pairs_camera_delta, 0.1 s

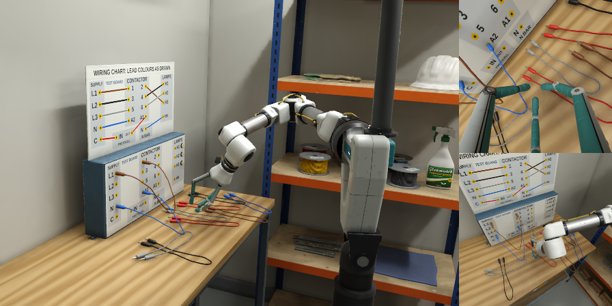R -122 195 1664, -57 71 42, 80 60 6, 27, tips 0 -20 199, 17 10 200, -18 10 199. Base. Camera 1525, 5 -97 -24

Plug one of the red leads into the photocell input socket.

position x=-39 y=+27 z=+40 rotation rx=-5.7 ry=-2.3 rz=+1.1 thumb thumb_x=+0 thumb_y=+0 thumb_z=+0 index index_x=+0 index_y=+0 index_z=+0 middle middle_x=+0 middle_y=+0 middle_z=+0 | base forward=+0 left=+0 turn_left=+0.0
